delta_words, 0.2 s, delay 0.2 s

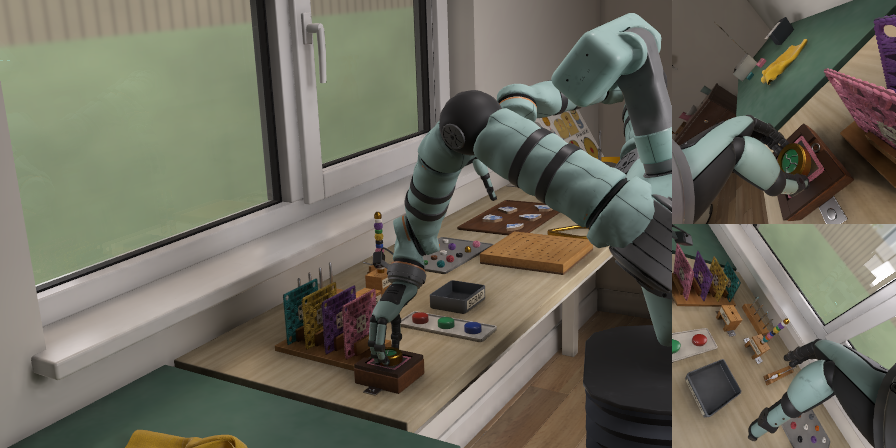R 242 406 1644, 0 100 0, -95 0 30, 81, tips 13 -10 103, 18 89 104, 3 90 105. L 49 573 1278, 0 100 0, 52 0 85, 43, tips 14 -11 104, 16 -67 105, 2 -66 105. Base. Camera 622, -2 26 96, 100 7 0

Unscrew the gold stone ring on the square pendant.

R up 1 near 1 L right 0 tipaway 0 open 12t499507500i501493500m501493500 B500500500
